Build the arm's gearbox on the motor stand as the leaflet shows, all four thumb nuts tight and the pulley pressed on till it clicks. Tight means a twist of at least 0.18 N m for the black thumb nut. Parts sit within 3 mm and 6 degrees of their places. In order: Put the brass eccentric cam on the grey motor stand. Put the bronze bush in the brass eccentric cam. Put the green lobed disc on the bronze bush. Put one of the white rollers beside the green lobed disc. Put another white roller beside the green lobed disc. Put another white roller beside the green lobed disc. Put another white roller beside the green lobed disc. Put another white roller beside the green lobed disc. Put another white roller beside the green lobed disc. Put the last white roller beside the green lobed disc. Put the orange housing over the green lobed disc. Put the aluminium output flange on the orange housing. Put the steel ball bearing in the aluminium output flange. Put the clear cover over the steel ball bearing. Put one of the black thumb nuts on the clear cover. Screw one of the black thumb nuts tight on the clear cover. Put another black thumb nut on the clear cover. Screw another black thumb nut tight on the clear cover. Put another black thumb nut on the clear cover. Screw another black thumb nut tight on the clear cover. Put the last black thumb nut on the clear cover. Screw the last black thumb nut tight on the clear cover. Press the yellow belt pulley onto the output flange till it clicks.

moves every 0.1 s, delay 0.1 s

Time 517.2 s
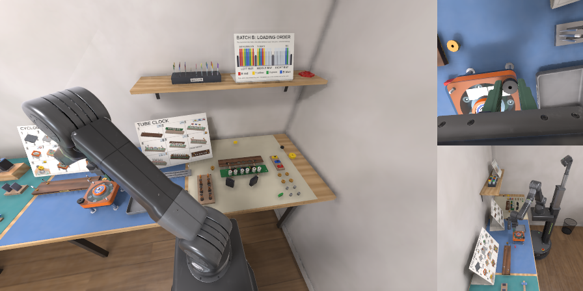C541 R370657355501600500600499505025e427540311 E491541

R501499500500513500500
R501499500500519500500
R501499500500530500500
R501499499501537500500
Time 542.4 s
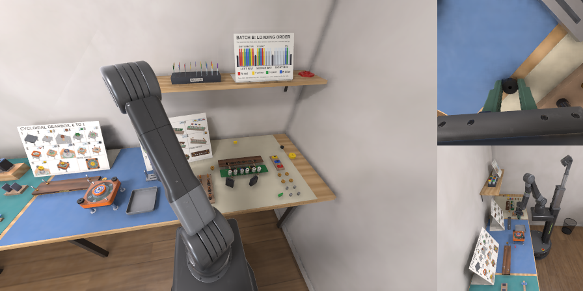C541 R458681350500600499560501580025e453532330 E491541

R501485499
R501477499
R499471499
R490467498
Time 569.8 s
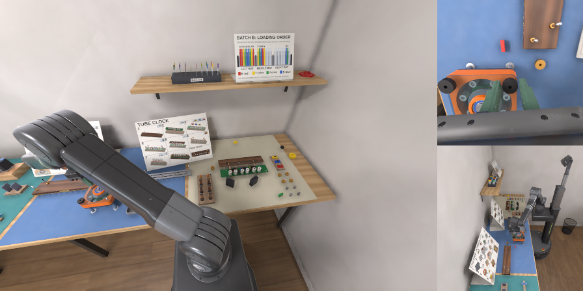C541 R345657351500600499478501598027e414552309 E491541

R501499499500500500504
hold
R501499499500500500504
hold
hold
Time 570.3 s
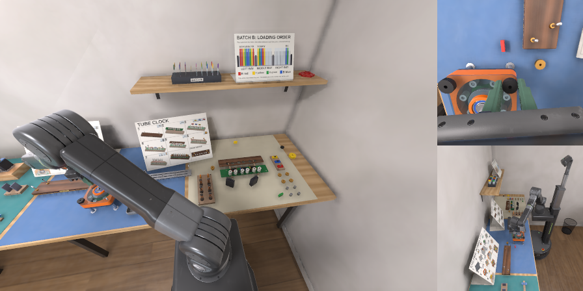C541 R345661360500600499479501598025e414556317 E491541

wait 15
R501499499500505500500
R501499499500520500500
R501499499500533500500
R501499499500538500500
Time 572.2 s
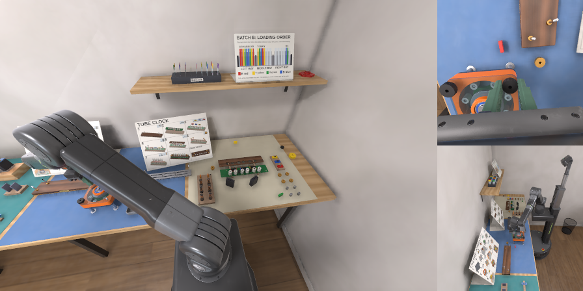C541 R345657351500600500498500600025e414552309 E491541

R501499499500539500500
R501499499500539500500
R501499500500539501500
R501499500500539501500
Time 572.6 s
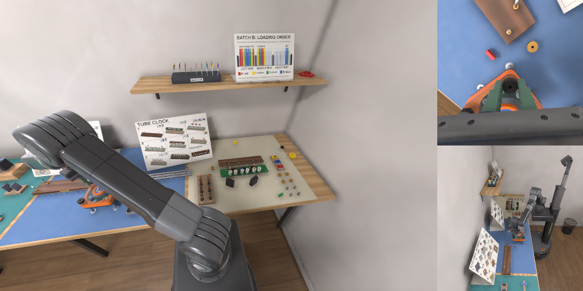C541 R345657351499600500554500584025e414552309 E491541

R501499500500539500500
R501499500499539500500
R501499500500539501500
R501499500500539501500
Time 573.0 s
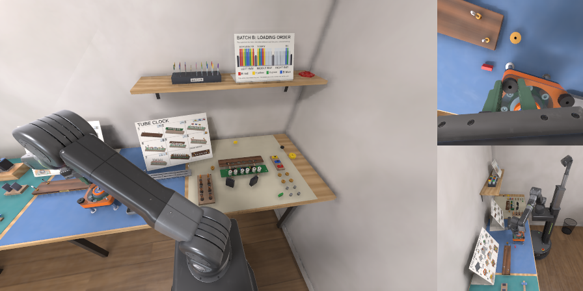C541 R345657352499600500592501539025e414552309 E491541

R501499500500539500500
R501499500500539500500
R501499500500539500500
R501499500500540500500
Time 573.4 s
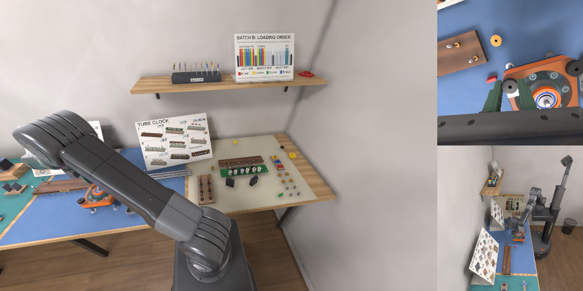C541 R345657352499600500598501480025e414552309 E491541

R501499500500540500500
R501499499500539500500
R501499499500539500500
R501499499500539500500
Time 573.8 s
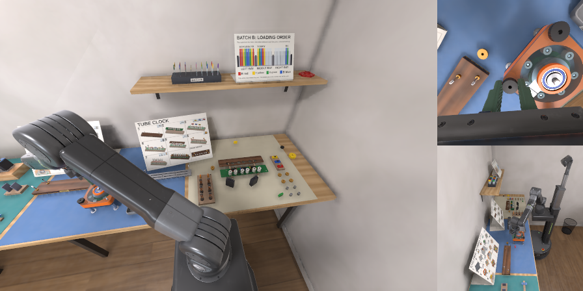C541 R345661360500600501569501428025e414556317 E491541

R501499499500539500500
R501499499500534500500
R501499499500519500500
hold
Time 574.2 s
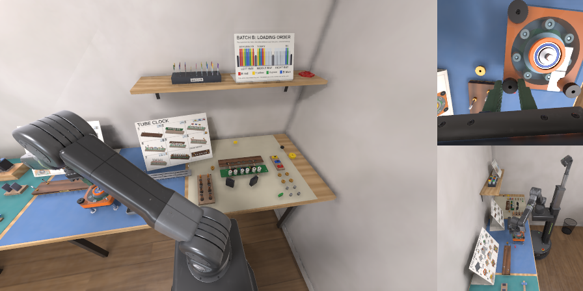C541 R345657351500600501524501403025e414553309 E491541

hold
R501499499500500500514
hold
hold
hold
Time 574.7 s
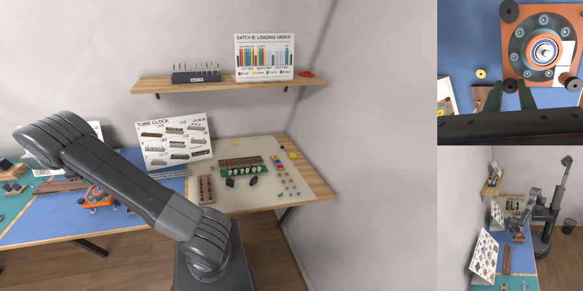C541 R345657351500600501522501403030e414553309 E491541

hold
hold
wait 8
R501499500500496500500
R501499500500485500500
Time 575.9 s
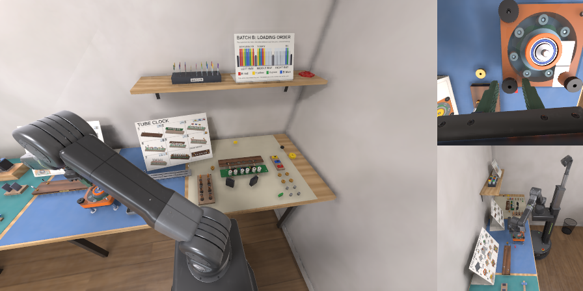C541 R345657351500600501525501403039e414553309 E491541

R502499500500474500500
R502499500500470500500
R501499500500470500500
R501499499500470501500
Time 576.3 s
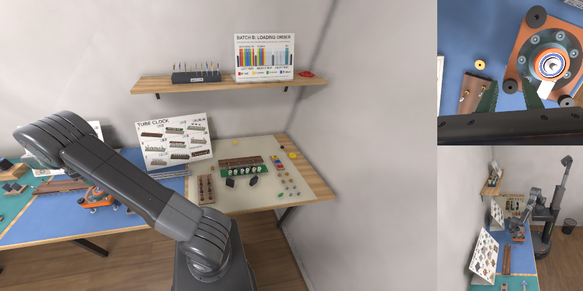C541 R345657352500600501562501422039e414553309 E491541

R501499499500469501500
R501499500500470500500
R500499500500470500500
R501499499500470500500
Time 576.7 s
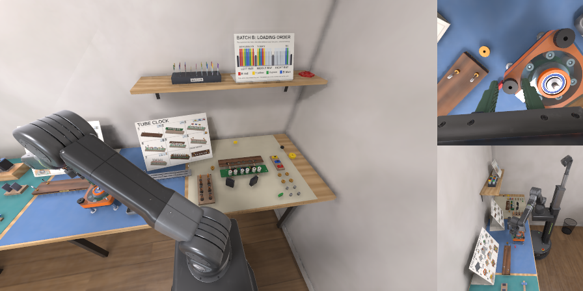C541 R344657352499600500591501458039e414553309 E491541

R501499499501470500500
R501499499501470500500
R501499500500469500500
R502499500500469500500
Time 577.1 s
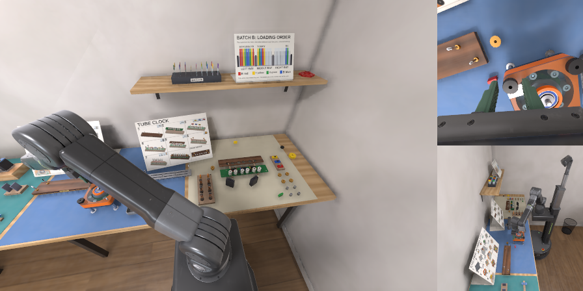C541 R344657352499600501600501504039e414552309 E491541

R502499500500470500500
R501499499500470500500
R500499499500470500500
R501499499500470500500
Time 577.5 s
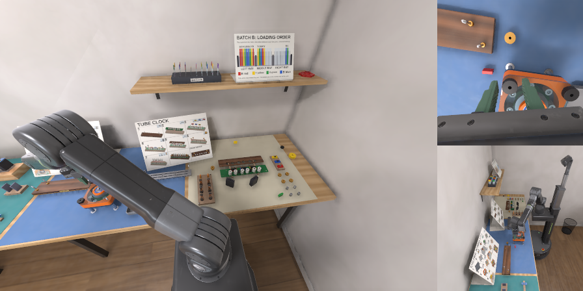C541 R344657352499600500588501548039e414552309 E491541

R501499499500470500500
R501499500500470500500
R501499500500470500500
R501499499500470500500
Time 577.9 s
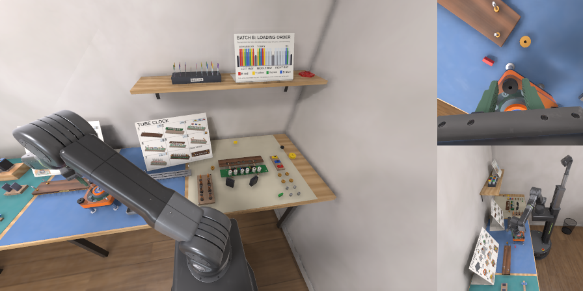C541 R344657352499600500557501582039e414552309 E491541

R501499499500470500500
R501499499500469500500
R501499500500469500500
R501499500500470500500
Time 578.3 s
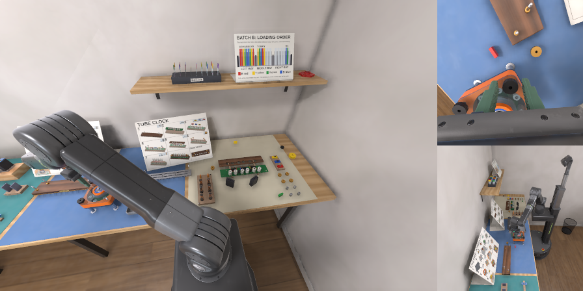C541 R344657351499600499513501599039e414553309 E491541

R502499499500470500500
R502499499500474500500
R501499499501485501500
hold
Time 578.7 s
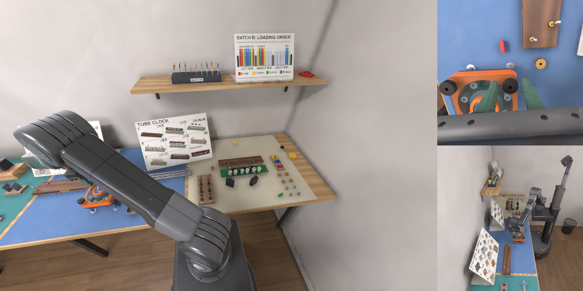C541 R344657351499600499478501597039e414552309 E491541

R501499500500500500500
hold
hold
hold
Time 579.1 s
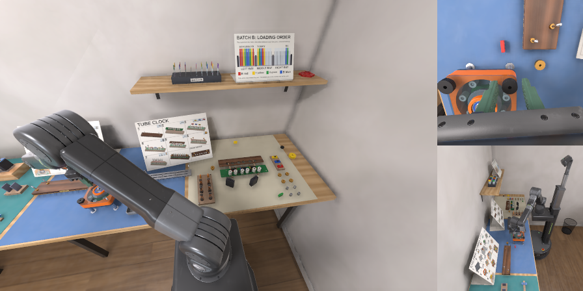C541 R344657351500600499478501597039e414552309 E491541

hold
R501499499500500500493
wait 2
R501499500500500500493
R501499500500500500493
R501499499500500500493
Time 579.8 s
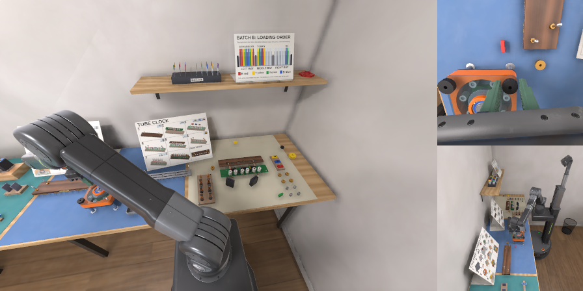C541 R344657351500600499478501597025e414553309 E491541

R501499500500500500493
hold
hold
hold
hold
hold
hold
R501499499
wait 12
R501499500500505500500
R501499500500520500500
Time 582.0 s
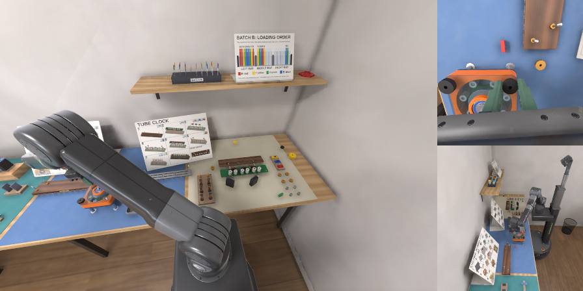C541 R344657351500600499478501598025e414553309 E491541

R501499500500533500500
R501499500500538500500
R501499499500539500500
R501499499500539500500
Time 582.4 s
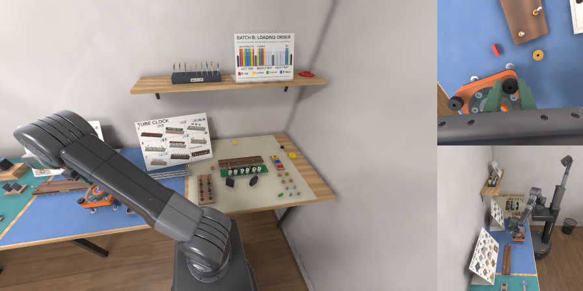C541 R344657352499600499527501596025e414553309 E491541

R501499499500539500500
R501499500500539500500
R501499500500539500500
R501499500500539500500
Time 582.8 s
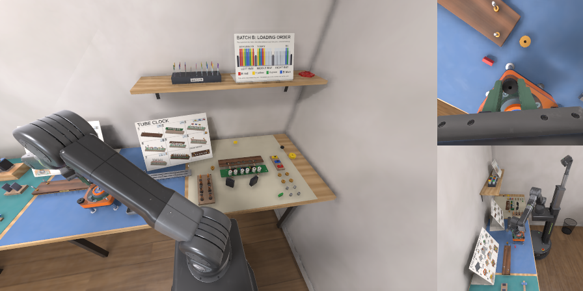C541 R344657352499600500576501564025e414553309 E491541

R501499500500539500500
R501499500500539501500
R501499499500540500500
R501499499500540500500
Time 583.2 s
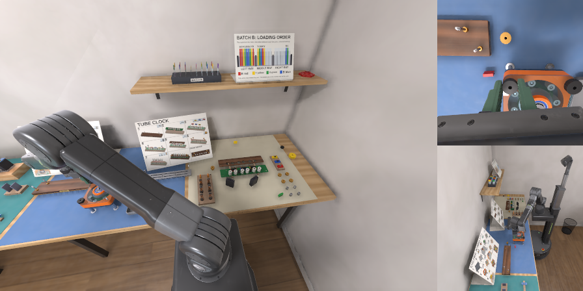C541 R345657352499600500599501510025e414553309 E491541

R501499499500539500500
R501499500500539500500
R501499500500539500500
R501499500500539500500
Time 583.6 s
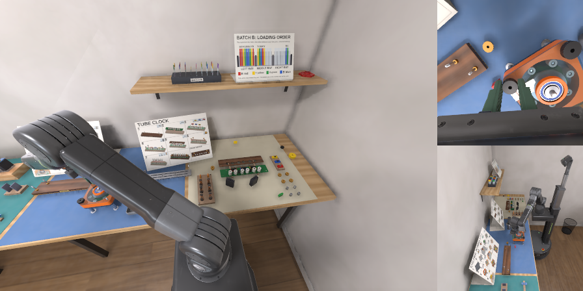C541 R345657352500600501588501452025e414553309 E491541

R501499500500539500500
R501499499500539500500
R501499499500539500500
R501499499500534500500
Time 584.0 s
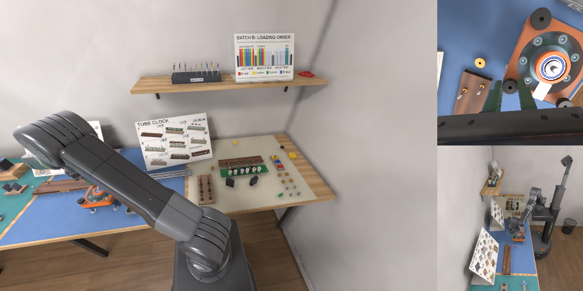C541 R345657351500600501546501411025e414553309 E491541

R501499500500519500500
R501499500500506500500
hold
hold
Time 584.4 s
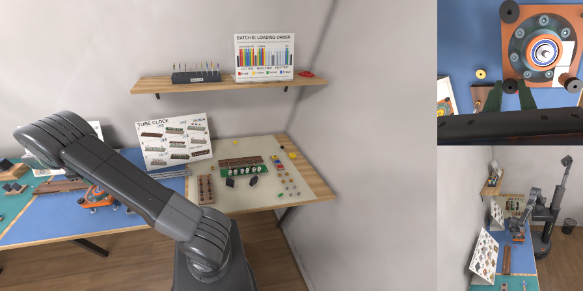C541 R345657351500600501522501403025e414553309 E491541

R501499500500500500514
hold
hold
hold
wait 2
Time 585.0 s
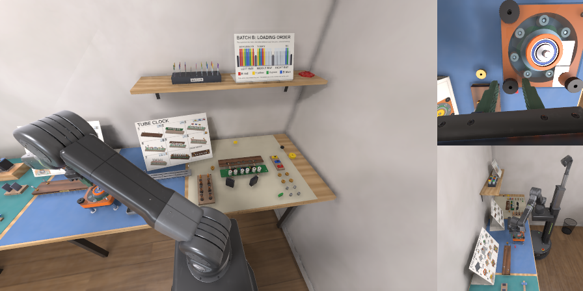C541 R345657352500600501522501403039e414553309 E491541

hold
hold
hold
R501499499
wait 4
R501499499500496500500
R501499499500485500500
R501499499500474500500
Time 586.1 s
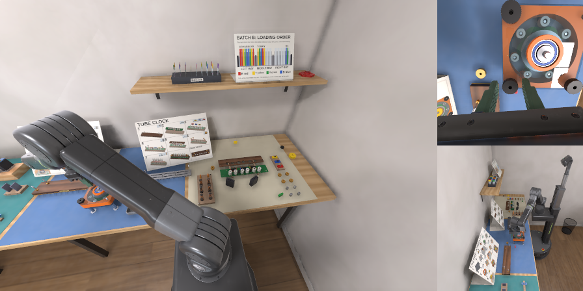C541 R345657351500600501532500405039e414553309 E491541

R501499500500470500500
R501499500500470500500
R501499500500470501500
R501499499500469501500
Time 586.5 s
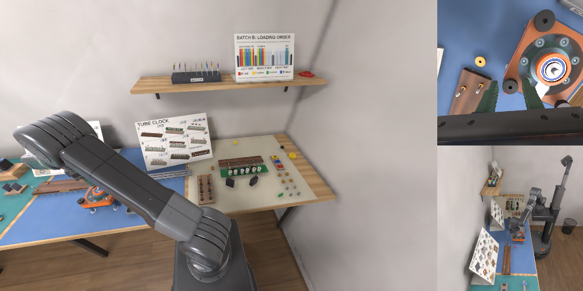C541 R345657352500600501571501430039e414553309 E491541

R502499499500470500500
R501499499500470500500
R501499500500470500500
R501499500501470500500
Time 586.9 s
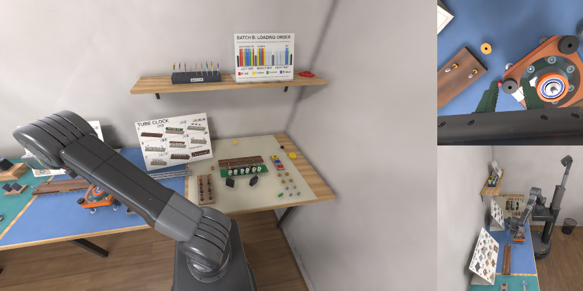C541 R345657352499600500595501469039e414553309 E491541

R501499500501470500500
R501499499500469500500
R501499499500469500500
R501499499500470500500
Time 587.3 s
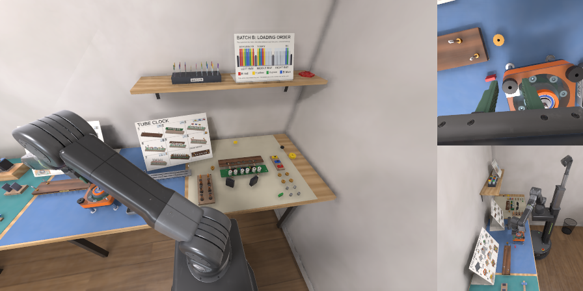C541 R345657352499600501599501515039e414552309 E491541

R501499499500470500500
R501499500500470500500
R501499500500470500500
R501499500500470500500
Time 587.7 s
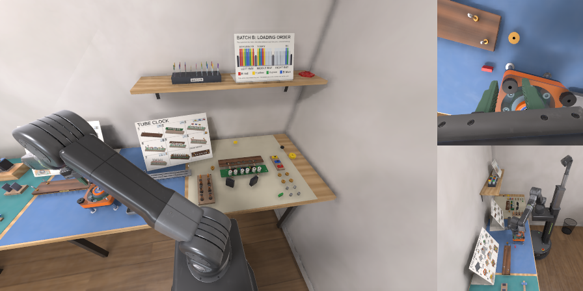C541 R345657352499600500582501558039e414552309 E491541

R501499500500470500500
R501499500500470500500
R501499499500470500500
R501499499500470500500
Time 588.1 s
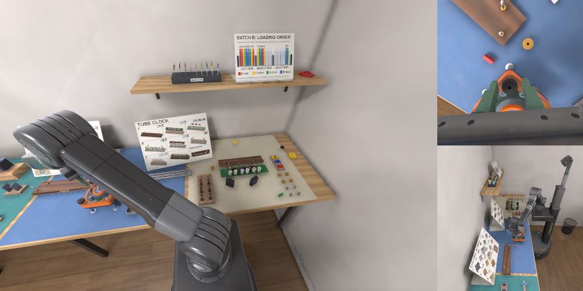C541 R344657352499600500547501588039e414553309 E491541

R501499499500469500500
R501499499500469500500
R501499499500470500500
R501499499500470500500
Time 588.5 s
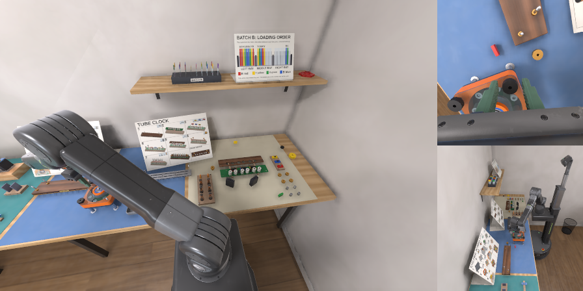C541 R344657351500600499508501600039e414553309 E491541

R502499499501474500500
R502499499501485501500
hold
R501499500500500500500
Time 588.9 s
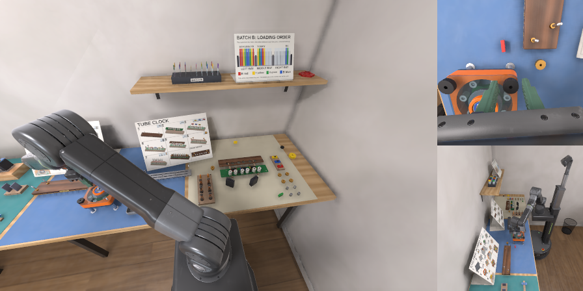C541 R345657351499600500477500597039e414552309 E491541

hold
R500499500
hold
hold
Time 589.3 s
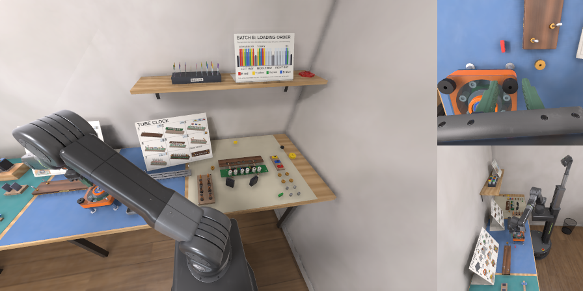C541 R344657351499600500478500597039e414552309 E491541

R501499500500500500493
hold
hold
R501499499500500500504
R501499499500500500493
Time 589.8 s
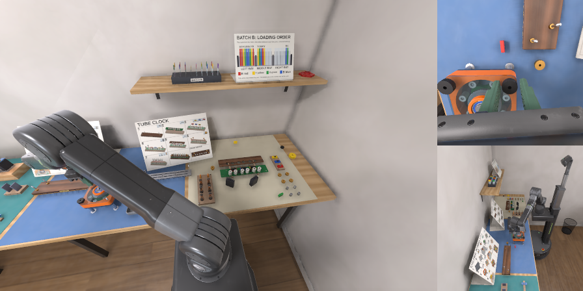C541 R344657351500600500478500597032e414552309 E491541

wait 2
R502499499500500500504
R502499499500500500504
R501499500500500500493
hold
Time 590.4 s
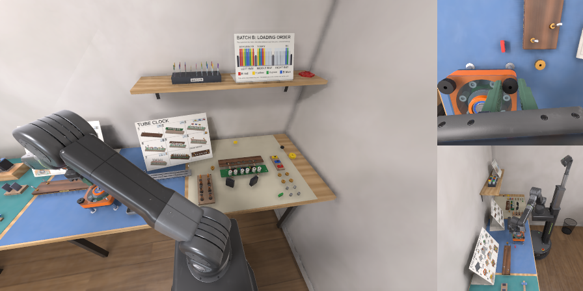C541 R344657351500600500478500597027e414552309 E491541

hold
hold
hold
hold
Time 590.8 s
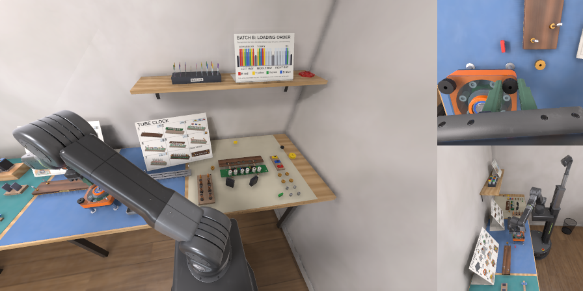C541 R344657351500600499478500597025e414553309 E491541

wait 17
R501499499500505501500
R501499499500520501500
R501499500500533500500
R501499500500538500500
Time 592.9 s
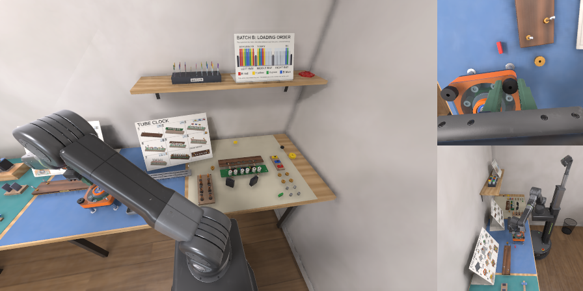C541 R344657351499600500505500600025e414552309 E491541

R501499500500539500500
R501499500500539500500
R501499500500539500500
R501499499500539500500
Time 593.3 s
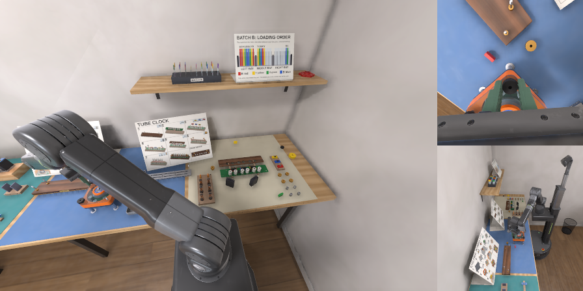C541 R344657352499600500560500580025e414552309 E491541

R501499499500539500500
R501499499500539500500
R501499500500540500500
R501499500500540500500
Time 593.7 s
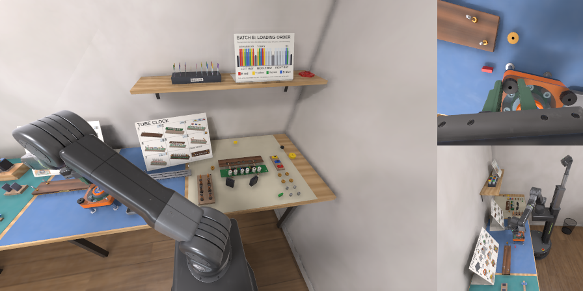C541 R345657352499600500595500532025e414553309 E491541

R501499499500539500500
R501499499500539500500
R501499499500539500500
R501499499500539500500
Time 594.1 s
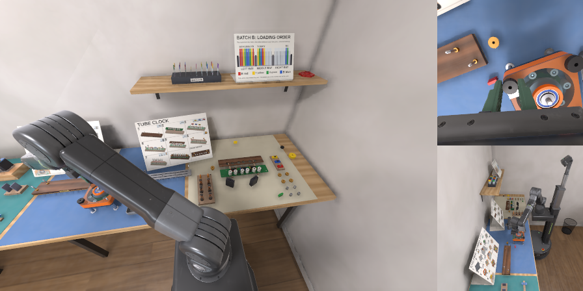C541 R345657352500600501596500473025e414553309 E491541

R501499499500539500500
R501499499500539500500
R501499499500539500500
R501499499500539501500
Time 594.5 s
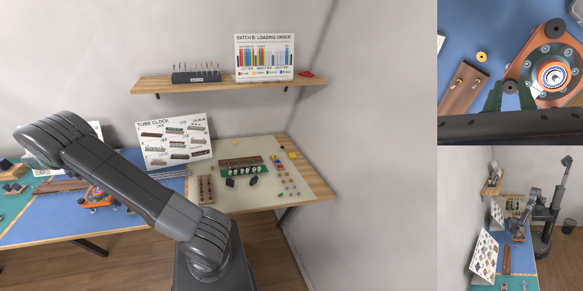C541 R345657351500600501564500423025e414553309 E491541

R501499499500539501500
R501499499500534500500
R501499499500519500500
R501499499500506500500
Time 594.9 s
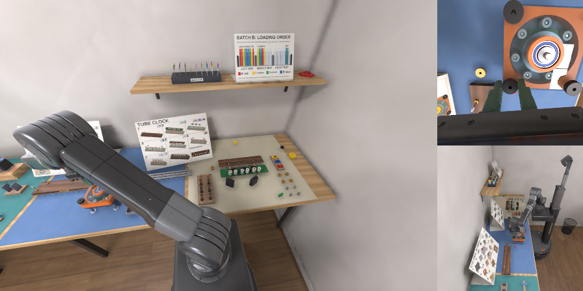C541 R345657351500600501523501403025e414553309 E491541

hold
hold
R501499499500500500515
R501499499500500500514
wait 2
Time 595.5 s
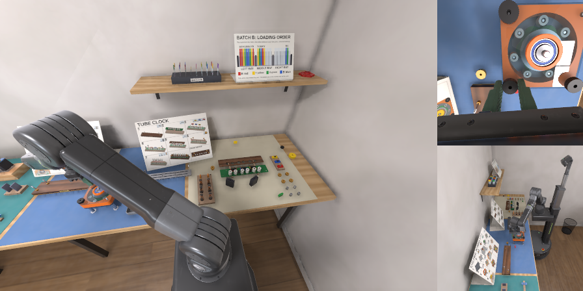C541 R345657351500600501522501402034e414553309 E491541

hold
hold
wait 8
R501499500500496500500
R501499500500485500500
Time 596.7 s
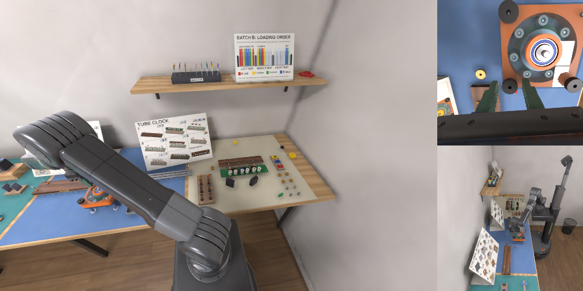C541 R345657351500600501523500403039e414553309 E491541

R501499500500474500500
R501499499500470500500
R501499499500470500500
R501499499500470501500
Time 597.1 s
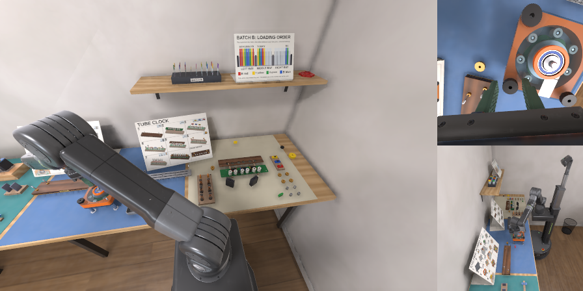C541 R345657351500600501558500418039e414553309 E491541

R501499500500470501500
R501499500500470500500
R501499500500469500500
R501499499500469500500
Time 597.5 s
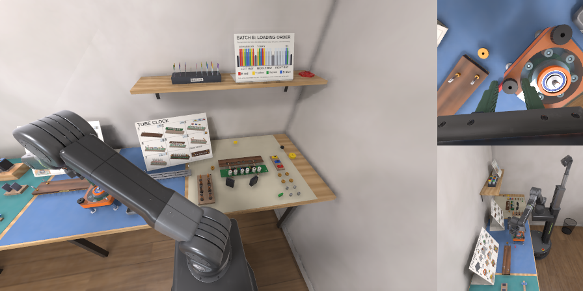C541 R345657352500600501585501447039e414553309 E491541

R501499499501470500500
R501499499501470500500
R501499499500470500500
R501499500500470500500
